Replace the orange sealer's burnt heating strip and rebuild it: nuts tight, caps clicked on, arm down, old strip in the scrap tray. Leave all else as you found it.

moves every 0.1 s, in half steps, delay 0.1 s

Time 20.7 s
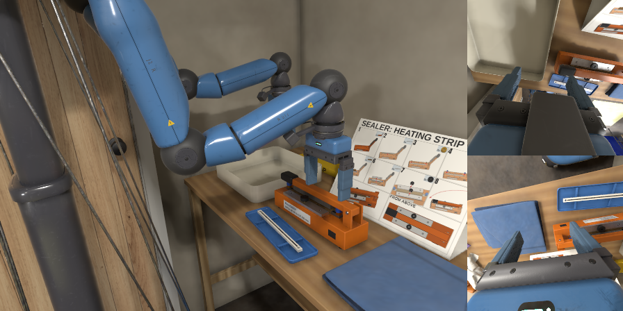C519 R547585422500600500453500588094e472549407 L537580530500600500547500412094e459529512

hold
B502500501
B508501505
B516502510
B523502513
B526502515
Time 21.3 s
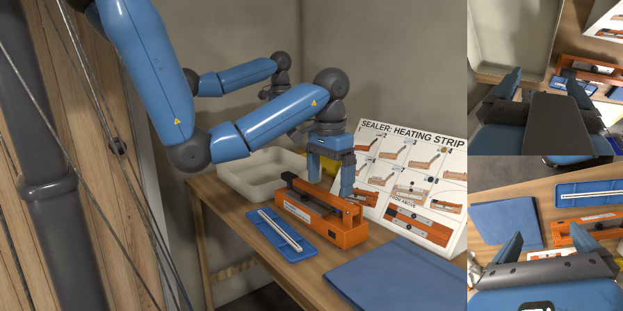C519 R551584427500600500451500587094e476549410 L538579535500600500549500413094e461529515

B527502515
B524502514
R497498497 L497496497 B518502511
B510501506
hold
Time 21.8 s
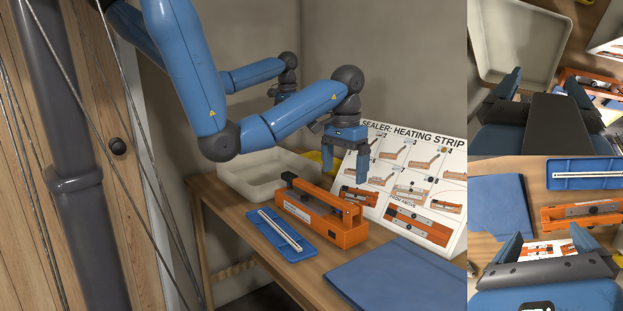C519 R563585442499600500447500585094e488549421 L545581549500600500553500415094e468529525

hold
hold
hold
hold
hold
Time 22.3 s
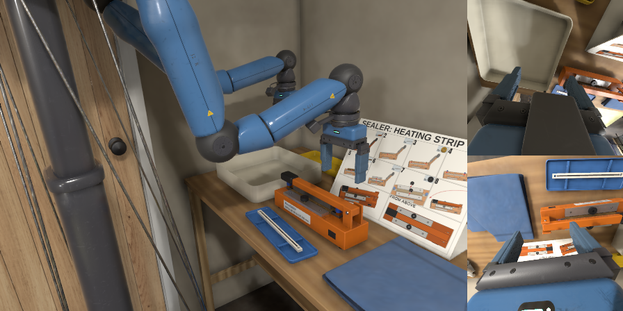C519 R562585441500600500447500585094e489549422 L544580548500600500553500415094e468529525

hold
hold
hold
R492500507504508500460 L490498497
R487504521509516501500 L480502498
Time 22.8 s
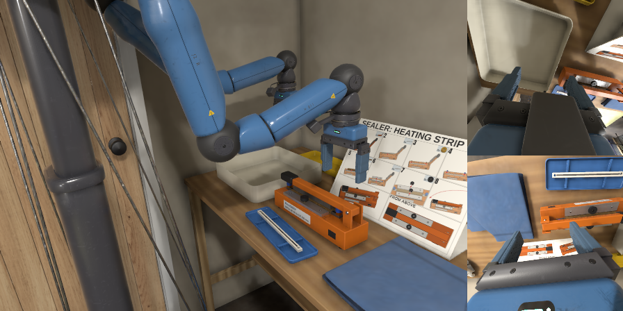C519 R562585442500600500447500585094e489549422 L544580548500600500553500415094e469529525

R477508538514530503500 L462506496
R466512555519542505500 L448506495
R460512562524548505500 L441506492
R459510564526550505500 L436506492
R459512564528550506500 L436506492
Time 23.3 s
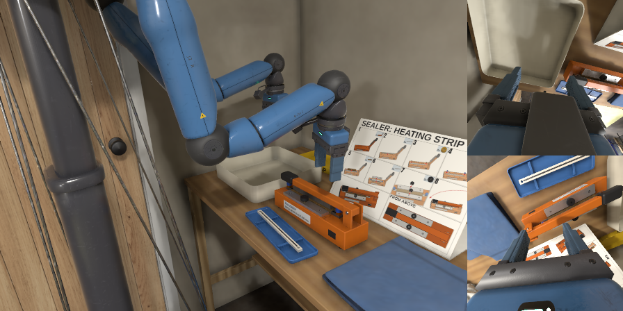C519 R555588455500599517480483597061e483550421 L532582547500600500553500415094e459537523

R461512563528552506500 L438506491
R463512563526552505500 L438508491
R464512565526550505500 L439508493
R464512565528550504500 L441508492
R463512563528552504500 L445506492
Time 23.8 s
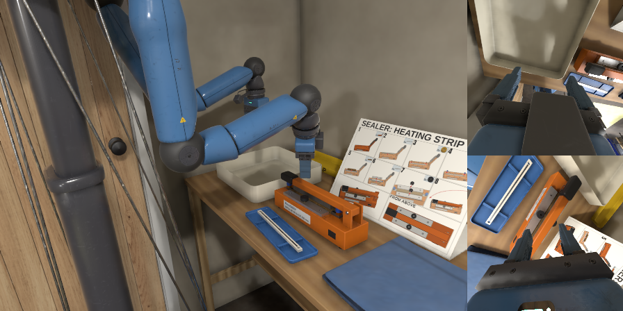C519 R544591472509592539527460588054e469551417 L515583545500600500553500415094e443545519

R462510561528552506500 L458504493
R464510560528552506500 L472502496
R468512559526550505500 L487502499
R470510553523546504500
R479508539518534501500
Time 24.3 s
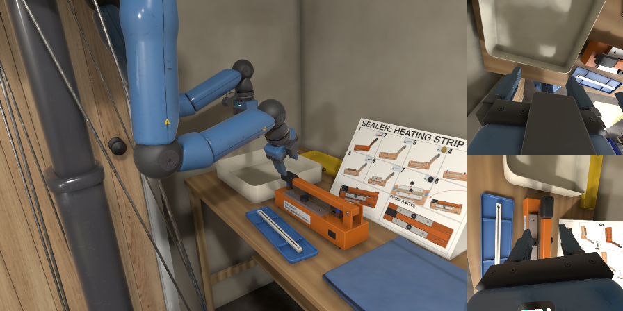C519 R534594489527582551565445553054e459550408 L506584544500600500553500415094e435548516

R486504525512522502500
R492502512
R497500503502502499500
R500500500502500499500
hold
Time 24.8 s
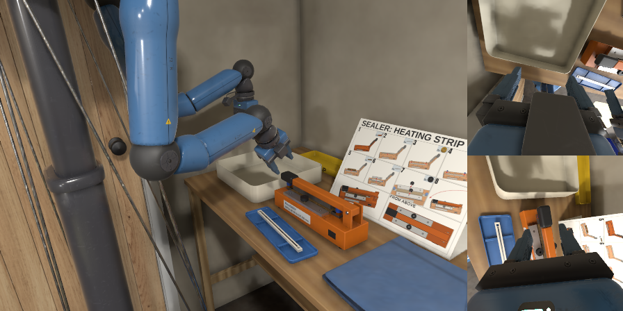C519 R532595494534578553572443539054e458550404 L507584544500600500553500415094e435548517

hold
R500498500 L500504500
Re501510502 L500510500e500510500
R500498500e501520502 L500516500e500520500
Re503526501 L500522500e502526499
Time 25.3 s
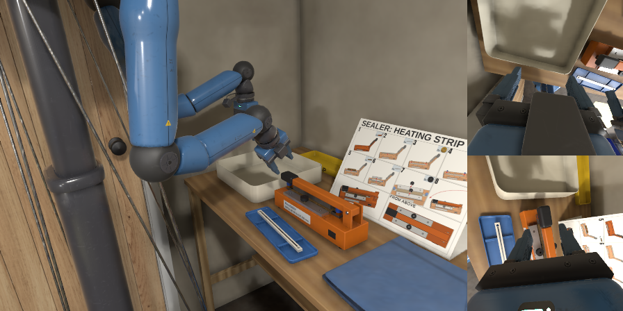C519 R532595494533578553572443539054e458550404 L507586544500600500553500415094e435549516

Re503530503 L500528500e500530500
Re503536503 L500532500e500534500
Re504540505 L500536500e500538500
Re504542505 L500538500e500540500
Re507542506 L500538500e500540500
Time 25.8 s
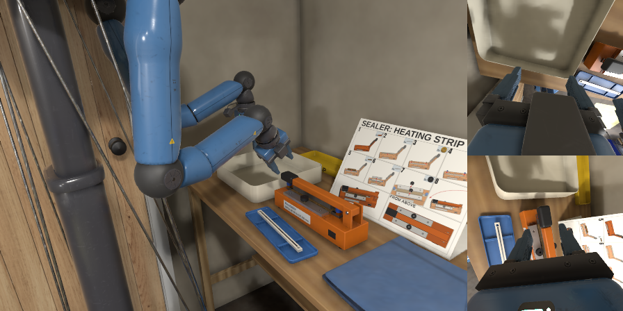C519 R532595494533578553572443539054e458559404 L507595544500600500553500415094e435557517

Re507542508 L500538500e500540500
Re507540508 L500538500e500538500
Re507536508 L500534500e500534500
Re507532508 L500530500e500530500
R500500500e507526506 L500524500e500526500
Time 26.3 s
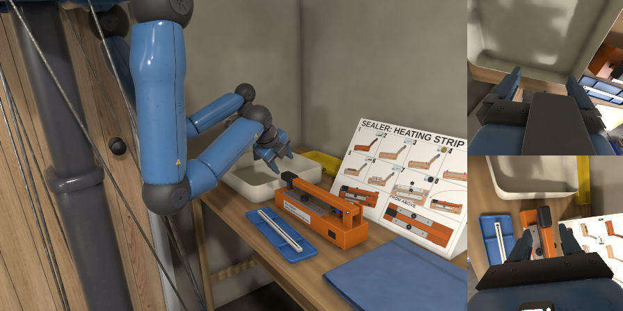C519 R532595494533578553572443539054e460570406 L507605544500600500553500415094e435568517

R500502500e504520505 L499518498e500518500
Re503512503 L499510498e500512500
L500506500
hold
L500500500
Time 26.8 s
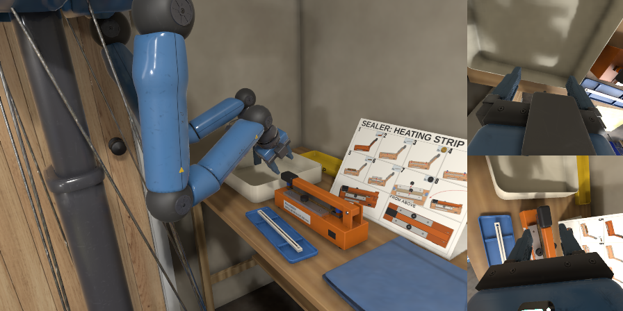C519 R532595494533578553572443539054e461575407 L507609544500600500553500415094e435573517

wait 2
R504510505
R508520514
R514536524500498500500
R522548532
R523552534
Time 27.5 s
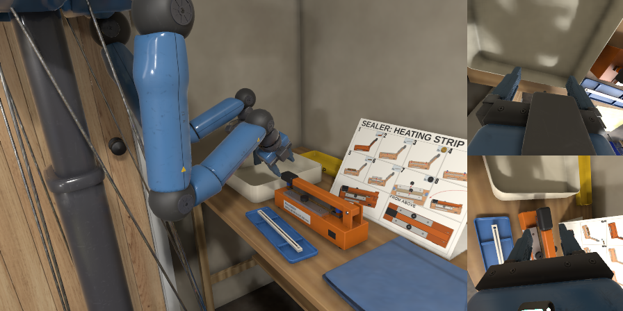C519 R534600497533578553572443539054e462575409 L507609544500600500553500415094e435572517

R523548534
R518540527
R513528521
R505518513
R502510506
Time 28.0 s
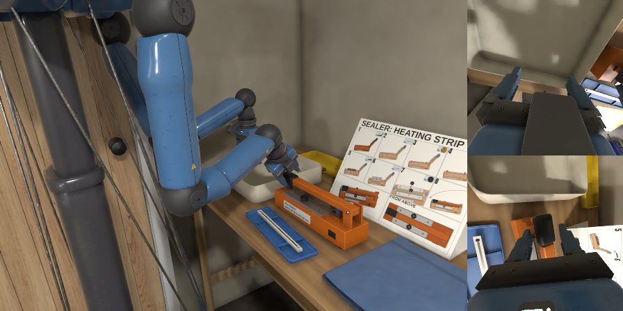C519 R539612505533578553572443539054e467576414 L507609544500600500553500415094e435572517

R501504502
hold
hold
R500500500500500500496
hold
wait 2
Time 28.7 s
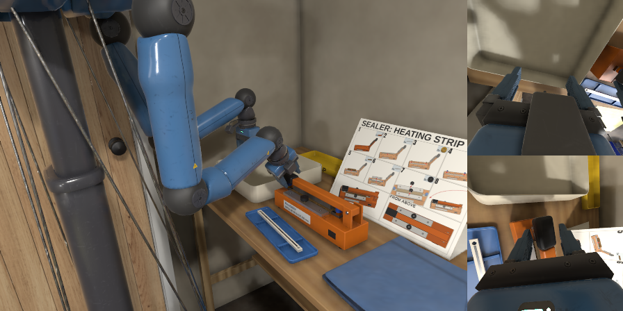C519 R540613506533578553572443539054e468576415 L507609544500600500553500415094e435572517

R499498498500500500496
hold
R500500500500500500496
hold
R501500502500498500496
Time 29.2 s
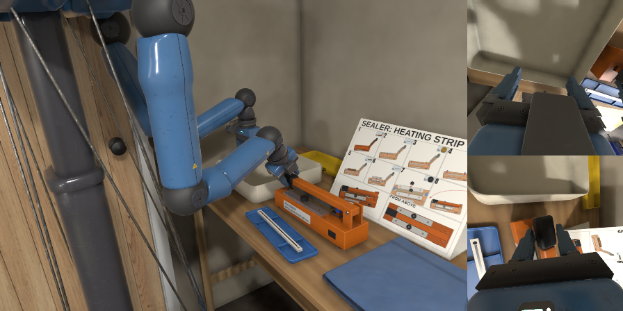C519 R539613506533578553572443539044e468576415 L507609544500600500553500415094e435572517

hold
hold
hold
R502486499503500503500
R502470499510500504500
R503448497519500509500
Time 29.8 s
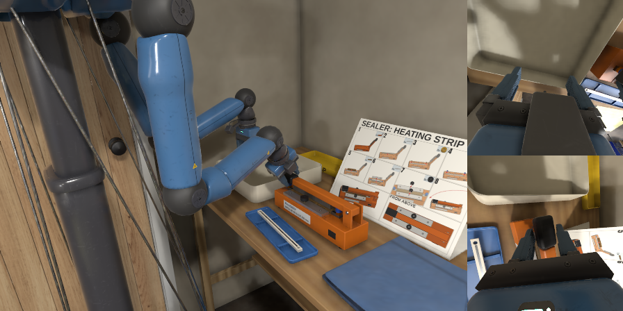C519 R539612506532578554573443539044e468576415 L507609544500600500553500415094e435572517

R506428493525500514500
R510416487530500516500
R512414482532500515500
R516414476532500515500
R518416471532500515500
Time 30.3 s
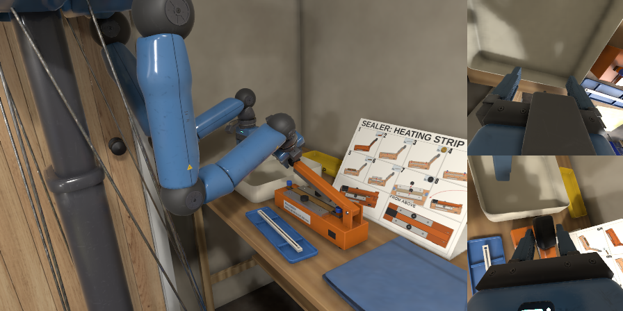C519 R541593503521566572580446525044e467576415 L507609544500600500553500415094e435572517

R522420465532502515500
R525422460532502515500
R527426454532502515500
R530430451532502515500
R533436448530502516500
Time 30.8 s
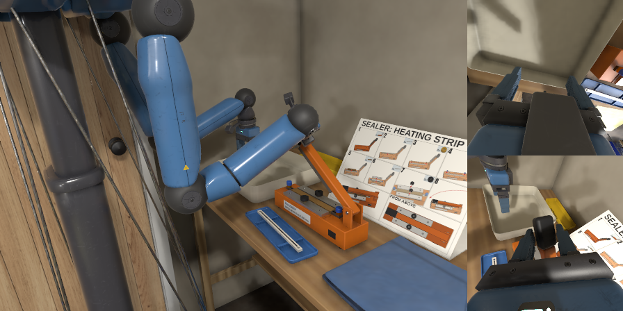C519 R546572494512543590589455510044e469576416 L507609544500600500553500415094e435572517

R535438442530502516500
R536444440533502517500
R539450437533500517500
R540456434533502517500
R541460431531502518500
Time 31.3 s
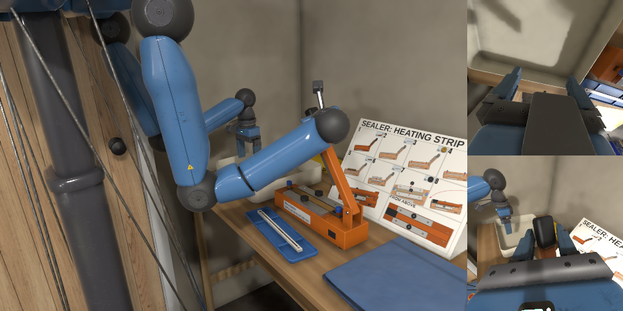C519 R555555478507515599596470498044e476576417 L507609544500600500553500415094e435572517

R544466428531502518500
R545472425531502518500
R545478425531502518500
R545484425531502518500
R546492423531502518500
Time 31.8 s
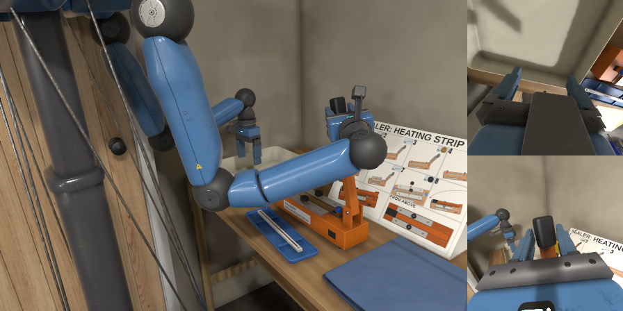C519 R565546458506485599599489492044e485574414 L507609544500600500553500415094e435572517

R546496423531502518500
R544502428528502516500
R541506436526502515500
R533508448520504511500
R523508462515504509500
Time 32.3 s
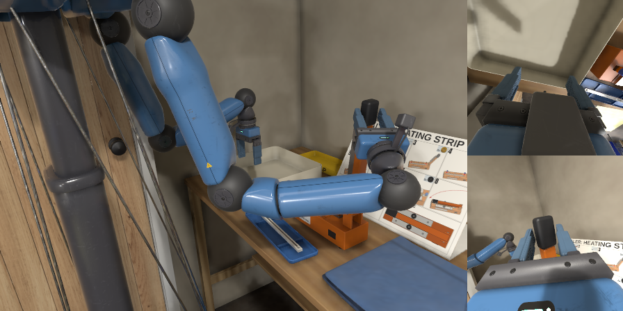C519 R576546438511458590599508492044e494572409 L507609544500600500553500415094e435572517

R516504476510502504500
R512502487506502504500
R508500494503502501500
hold
hold
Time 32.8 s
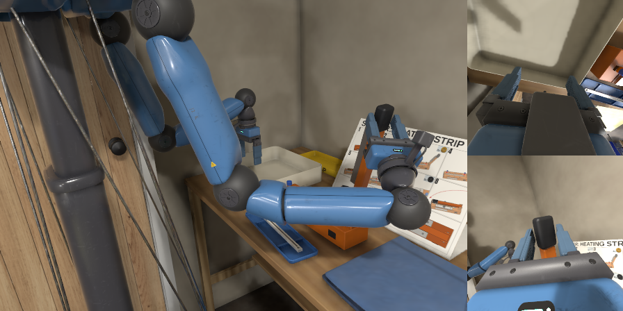C519 R580547432514451586599514492044e496571407 L507609544500600500553500415094e435572517

hold
R501498502499502498515
R501498502499502498514
hold
hold
R501502502500500500500
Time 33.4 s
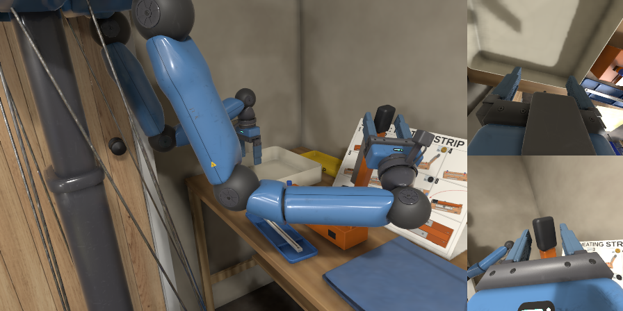C519 R580547432514452586599514491058e496571407 L507609544500600500553500415094e435572517

R500502500
R500502494
R497506486
R495512478
R495518467
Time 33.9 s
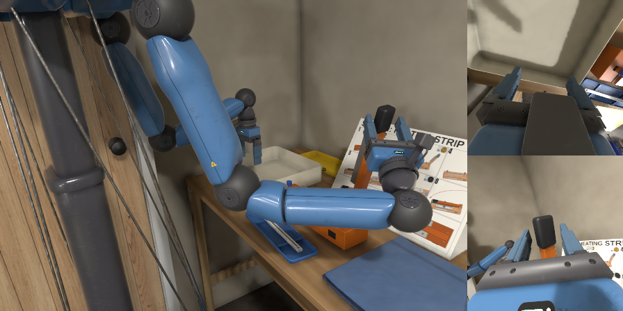C519 R580548430514452586599514491058e497571407 L507609544500600500553500415094e435572517

R488518466496498502500
R478514472490496502500
R459512480480490504500
R437516485468486507500
R424514505464484513500
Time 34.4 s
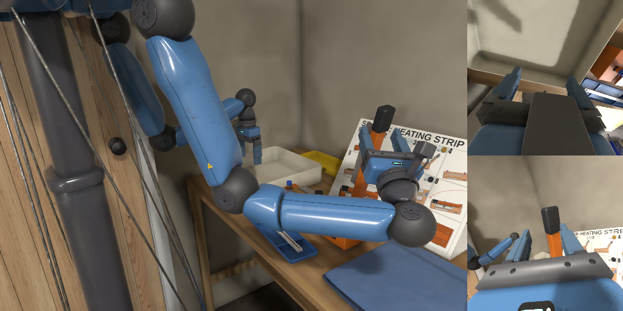C519 R573553423511462592599515495058e496571404 L507609544500600500553500415094e435572517

R423506540468482522500
R429506568470484527500
R438516582468486526500
R452536583460490523500
R465562579451492518500
